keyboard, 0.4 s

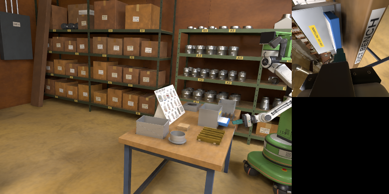R 732 555 1613, -95 28 13, 28 96 -4, 0. Base. Camera 604, 1 22 97, 100 -4 0

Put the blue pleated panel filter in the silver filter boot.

> a10 w8 l1
